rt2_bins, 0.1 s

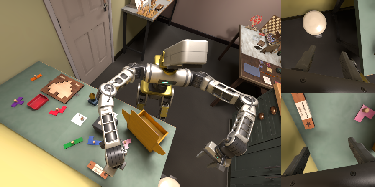R 587 -250 150, 0 0 -100, -90 44 0, 86. L 539 207 156, 16 -18 -97, -71 -70 2, 54. Base. Camera 669 -216 875, -59 7 -81, -6 99 12

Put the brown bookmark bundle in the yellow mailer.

0 128 128 128 128 128 128 56 129 128 128 128 128 128 130 127 128 128
